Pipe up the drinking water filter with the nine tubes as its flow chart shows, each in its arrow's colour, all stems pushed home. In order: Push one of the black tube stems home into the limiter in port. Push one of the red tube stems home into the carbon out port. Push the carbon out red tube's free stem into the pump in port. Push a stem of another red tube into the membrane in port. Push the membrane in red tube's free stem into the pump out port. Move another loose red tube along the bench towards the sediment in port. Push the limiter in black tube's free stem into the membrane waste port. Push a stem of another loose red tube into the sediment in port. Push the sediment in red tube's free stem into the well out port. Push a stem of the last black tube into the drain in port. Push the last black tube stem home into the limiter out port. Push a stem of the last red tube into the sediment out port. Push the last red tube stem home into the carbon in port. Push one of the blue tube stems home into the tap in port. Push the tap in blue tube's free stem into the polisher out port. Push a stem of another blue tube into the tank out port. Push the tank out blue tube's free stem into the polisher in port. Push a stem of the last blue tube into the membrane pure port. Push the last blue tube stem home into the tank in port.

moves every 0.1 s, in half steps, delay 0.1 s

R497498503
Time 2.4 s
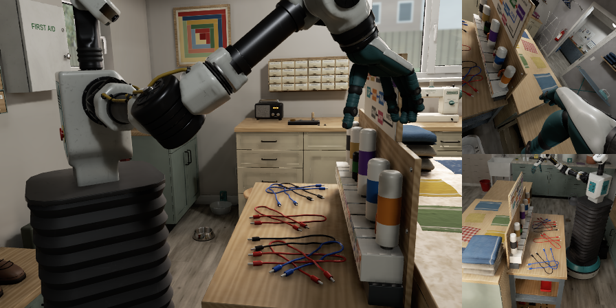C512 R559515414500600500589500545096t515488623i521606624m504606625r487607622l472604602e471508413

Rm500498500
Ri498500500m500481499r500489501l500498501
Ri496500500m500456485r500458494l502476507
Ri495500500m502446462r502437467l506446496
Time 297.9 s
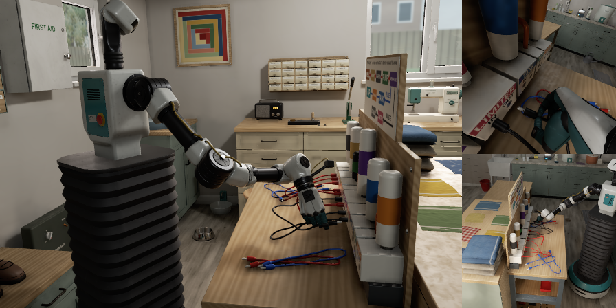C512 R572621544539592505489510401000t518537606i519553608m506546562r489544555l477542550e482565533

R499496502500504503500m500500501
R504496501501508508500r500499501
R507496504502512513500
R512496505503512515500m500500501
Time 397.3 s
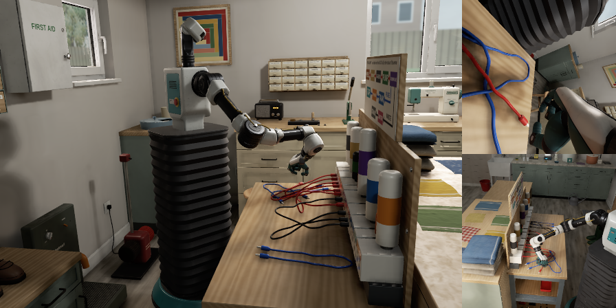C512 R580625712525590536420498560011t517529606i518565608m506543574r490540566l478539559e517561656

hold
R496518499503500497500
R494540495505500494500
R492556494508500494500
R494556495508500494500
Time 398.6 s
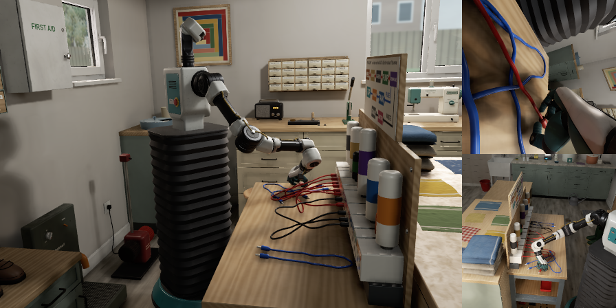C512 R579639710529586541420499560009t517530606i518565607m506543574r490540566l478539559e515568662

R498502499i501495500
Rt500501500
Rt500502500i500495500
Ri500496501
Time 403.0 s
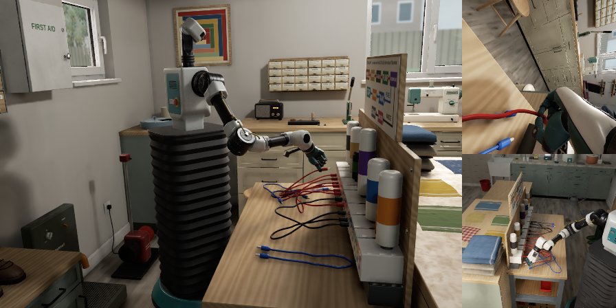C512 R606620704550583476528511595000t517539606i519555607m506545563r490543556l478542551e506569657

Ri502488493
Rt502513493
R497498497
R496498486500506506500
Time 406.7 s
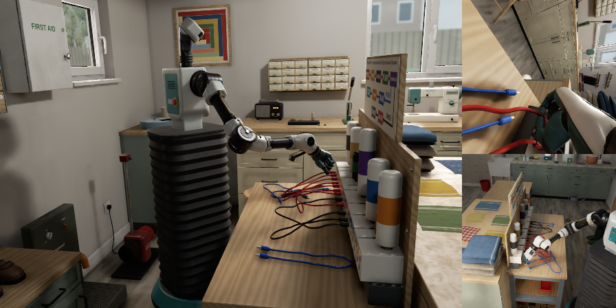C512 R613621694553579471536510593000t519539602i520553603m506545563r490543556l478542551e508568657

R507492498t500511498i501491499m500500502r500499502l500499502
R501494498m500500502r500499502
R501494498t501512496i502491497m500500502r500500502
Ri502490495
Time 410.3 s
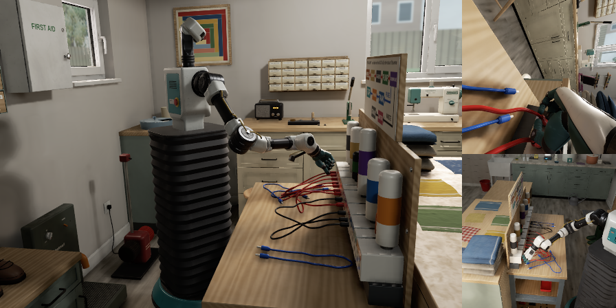C512 R614620693555578470536511593007t518531607i519563607m507544571r490541563l479539557e507567655

R494472500t500498499i499502500r500500502l500500502
R494462500i500499500r500500502
R489460509502500501500t500501499r500500502
R477464520502498504500
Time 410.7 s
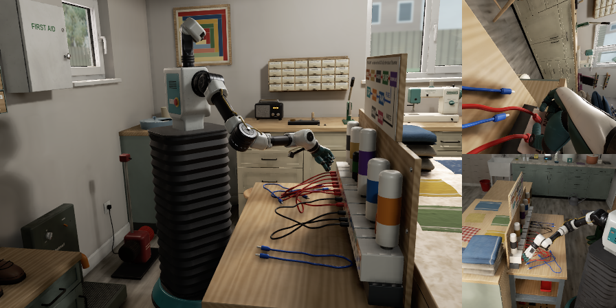C512 R613615693555578470536511593014t518527607i517567608m507544574r490540565l478539560e508563652

R462470541505494510500
R447476565507490516500
R437484586510486522500
R430490601512484526500
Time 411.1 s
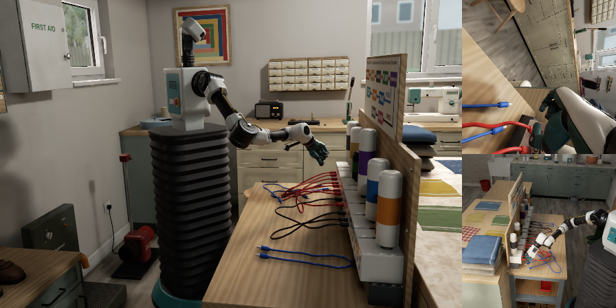C512 R605611702550583475531510595013t517527607i517567608m507544574r490540566l478539560e508559648

R433496598512484526500
R438498592512486526500
R448500577507488522500
R458500564506488518500
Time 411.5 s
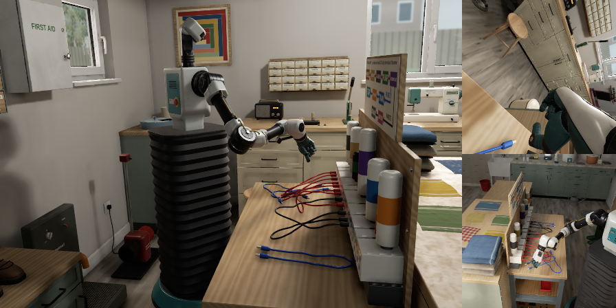C512 R592610720538592486520507598013t517527607i517567608m507544574r490540566l478539560e507567655

R471500546505492512500
R485498524
hold
hold
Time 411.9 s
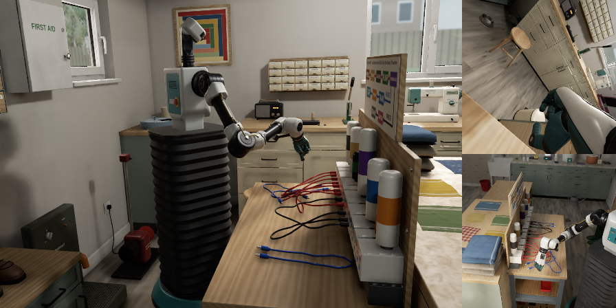C512 R587611728532594490515505599013t517527607i517567608m507544574r490540566l478539560e507573663

hold
B499500499
B494501490
B484502473
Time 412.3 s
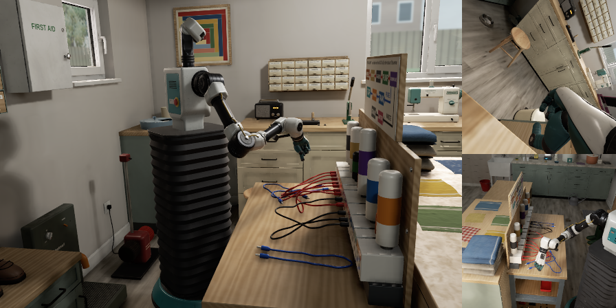C512 R587611727532594490515505599013t517527607i517567608m507544574r490540566l478539560e506573662

B472504455
B464505442
B460506437
B462506439
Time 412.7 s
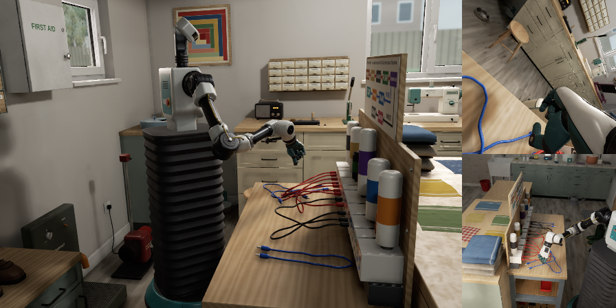C512 R573611704530594486528506596013t517527607i517567608m507544574r490540566l478539560e488572651

B468505449
B478504464
B490502483
hold
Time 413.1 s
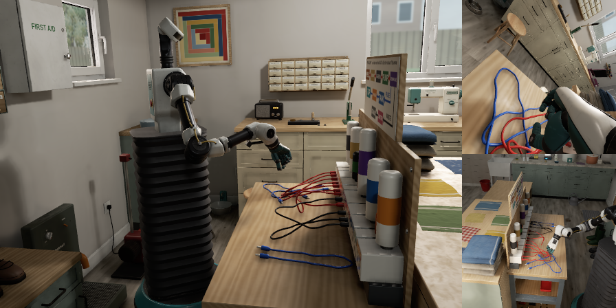C512 R555610683528594482541505591013t517527607i517567608m507544574r490540566l478539560e462573642

hold
hold
hold
hold
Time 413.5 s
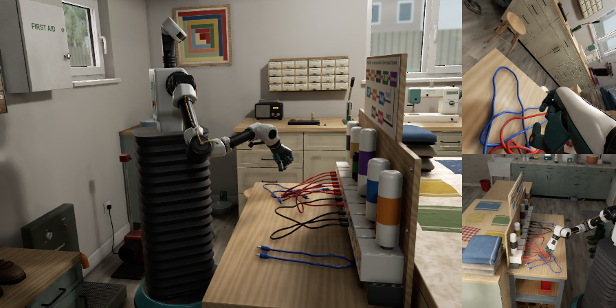C512 R557611683528594482541506591013t517527607i517567608m507544574r490540566l478539560e461573642

hold
hold
hold
hold
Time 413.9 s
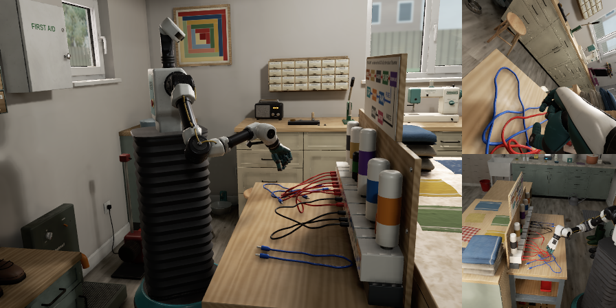C512 R556611683528594482541505591013t517527607i517567608m507544574r490540566l478539560e461573641

R494508526503496505500
R484520552507492511500
R474534583511488518500
R470542600512484523500
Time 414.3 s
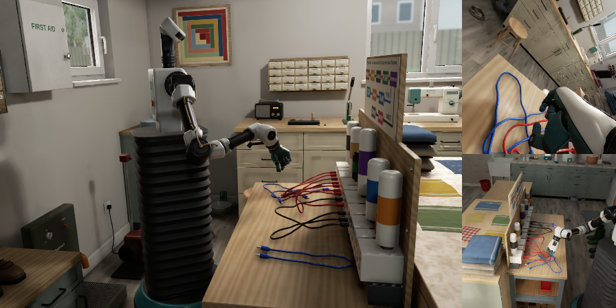C512 R554614689524596485537505593013t517527607i517567608m507544574r490540566l478539560e461576646

R468546609513482524500
R468544609512482526500
R472538594510486522500
R475532581509488521500
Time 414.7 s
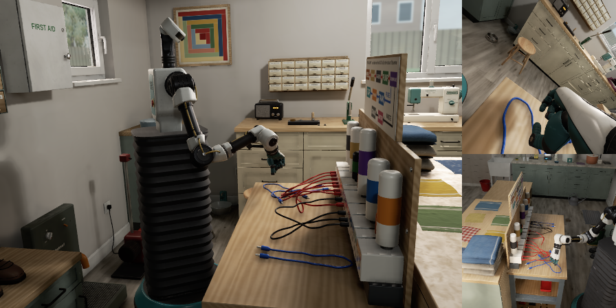C512 R548623709510599495526502596013t517527607i517567608m507544574r490540566l478539560e463586666

R481526563507490514500
R485518545505492512500
R491508526
hold
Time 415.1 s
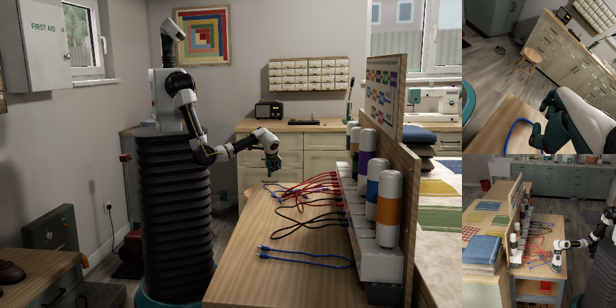C512 R544628720500600500520500598013t517527607i517567608m507544574r490540566l478539560e465589680

hold
hold
hold
R499512502500492500500t500502500i500499500
R497528500500482500500t500505498i501494498m500500499r500500499l500500499
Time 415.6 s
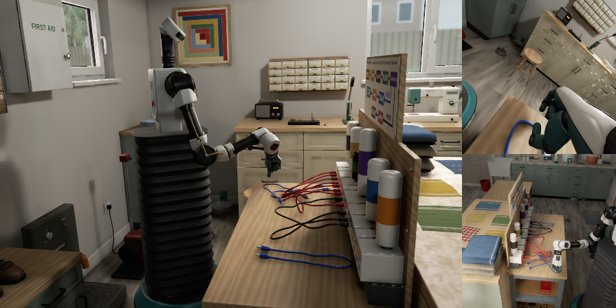C512 R544628721500600500520500598013t517527607i517567608m507544574r490540566l478539560e465589681

R497544500500478500500t500502500i500497500m499500500r500499500l501500500
R498548499501480498500t500506498i501493497m500500499r500500499l501500499
R497544500501488498500t500499501i500500501m500500501r500500501l501500500
R497534500498494499500i500502501
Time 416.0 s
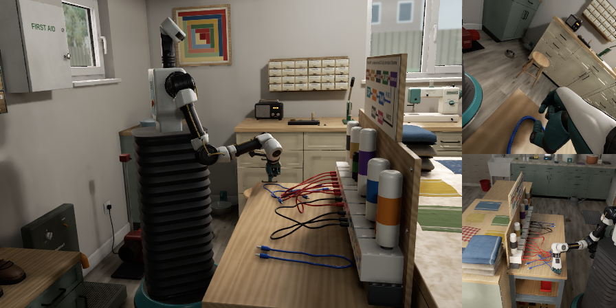C512 R544637721500600500507500600005t517532605i518561606m506544573r490540565l479539559e467588682

R499520502498498499500
Rt500499500
hold
Ri499502501
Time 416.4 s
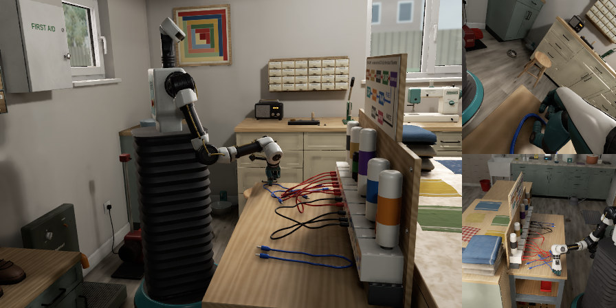C512 R544640721500600500505500600008t518530606i518563607m506544574r490540566l479539559e467588683

hold
Rt500505500i500496501
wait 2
Rt500502500i500496500
Ri500496501
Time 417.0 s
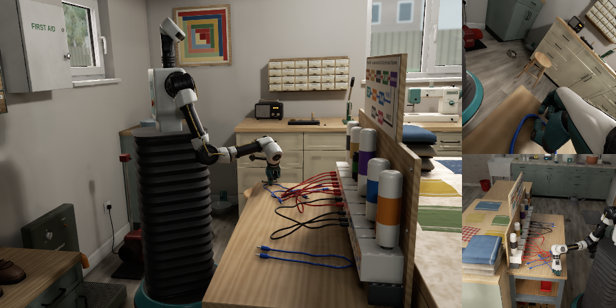C512 R544640721500600500505500600002t518534606i518560607m506544574r490540566l479539559e468588683

Rt500497500i500496501
Ri500496501
Ri501496500
Ri501496500
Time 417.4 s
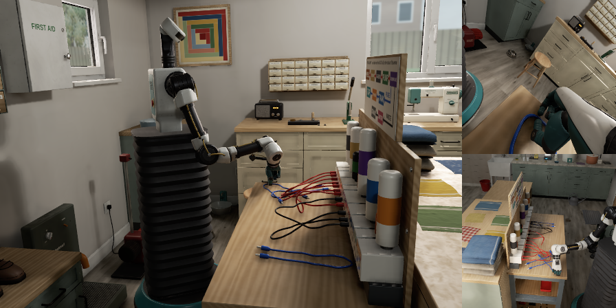C512 R544640721500600500505500600002t518533606i519556608m506544574r490540566l479539559e468588683

Ri500496500
Ri500496500
hold
Ri500497500
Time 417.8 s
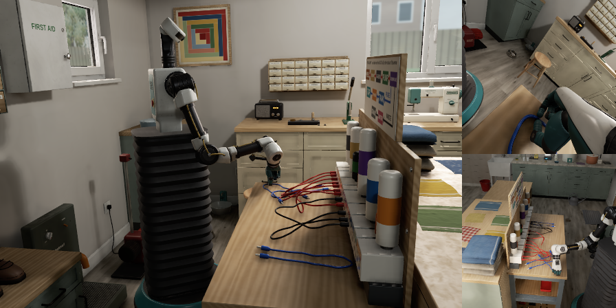C512 R544640721500600500505500600000t518532606i519551607m506544574r490540566l479539559e468588683

Ri500501501
Rt501511495i502492495m500500498r500500498l500500499
Rt503521488i504483487m500500497r500500497l500500497
Rt504527482i506478480m500500497r500500497
Rt504526482i506477480m500500497r500500497l500500497
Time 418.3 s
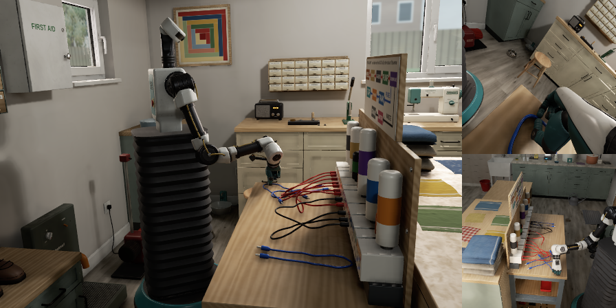C512 R544640721500600500505500600000t518535605i520550606m506544572r490540564l479539557e468588683

Rt504526482m500500497r500500497
Rm500500497r500500497l501501498
Rt504526481i506476479m500500497r500500497l501501498
Rm500500497l500501498
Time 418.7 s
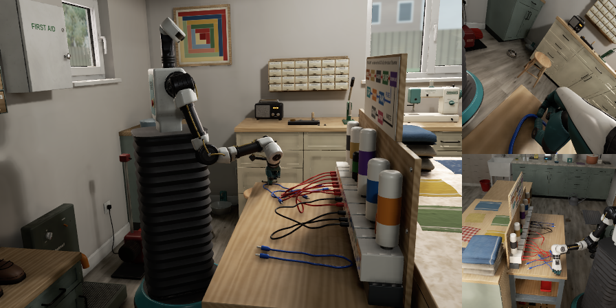C512 R544640721500600500505500600000t518536606i519551607m507544568r490540561l479540555e468588683

Rm500500497r500501497l500500498
Rm500500497l500500498
Rm500500497l500501498
Rm500501498r500501499
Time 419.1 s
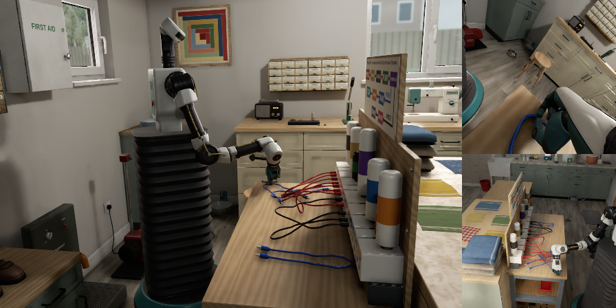C512 R544640721500600500505500600000t518536606i519551607m507544564r490541557l479540552e468588683

R497492500
R497474500500504500500r499501499
R501448498500508500500t504527480i506475478r499501499
R502422494500512500500
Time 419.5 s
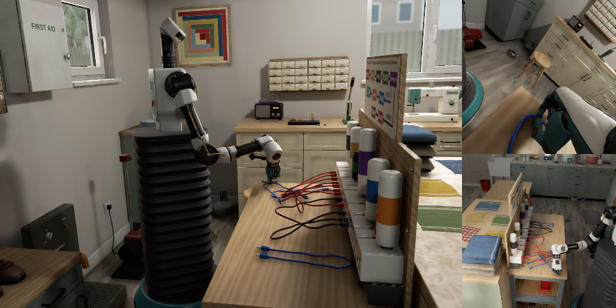C512 R544637720500600500507500600000t517536606i519551607m507545563r490542556l478541551e467588683

R506406490500512500500i506475477r500501499
R507394485500510500500
R511390481500508500500
R511390478500506500500
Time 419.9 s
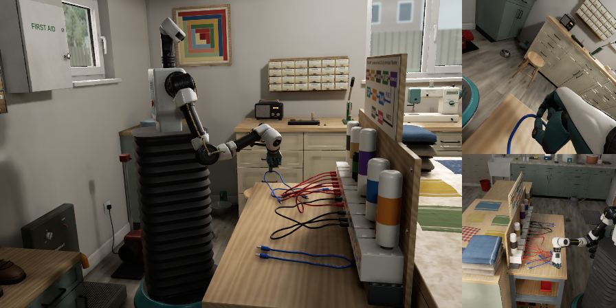C512 R545620718501600500514500599000t517537606i519551608m507545563r490543556l478541551e468587678

R514392475500506500500
R515392476499506502500
R515392473
R515392473500504500500
